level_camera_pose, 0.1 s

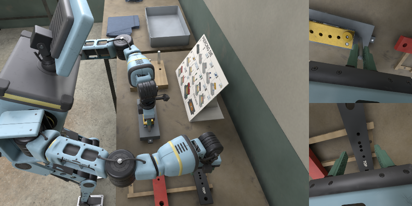R 186 868 394, 0 100 0, 99 0 11, 66. L -34 826 623, 1 100 0, 12 0 -99, 13. Base. Camera 1757, -1 75 67, 100 1 0
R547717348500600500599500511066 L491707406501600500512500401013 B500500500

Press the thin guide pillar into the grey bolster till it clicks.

L491709406500600500512500401000
